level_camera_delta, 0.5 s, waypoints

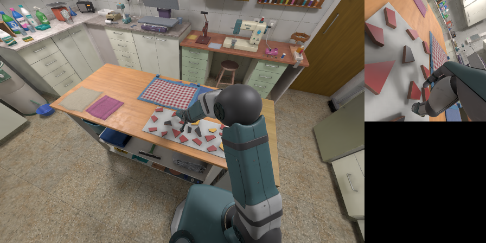R 8 693 533, 21 95 23, -66 -4 75, 27, tips 15 18 125, 15 75 126, 6 43 74. Base. Head 19 53. Camera 733, 0 80 60, 100 0 0

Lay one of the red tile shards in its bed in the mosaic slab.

R499502497530465474500t500500500i500500500m500500499 B500500500
